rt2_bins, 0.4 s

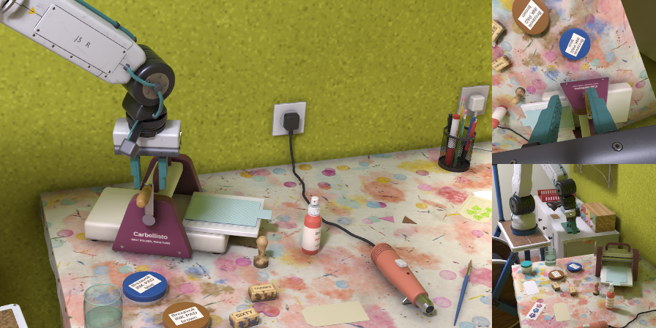R 390 -517 243, 17 -10 -98, 46 89 -1, 34. Camera -839 -72 945, 79 -41 -45, -44 -90 5

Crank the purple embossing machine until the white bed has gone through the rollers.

0 171 118 113 127 120 112 176
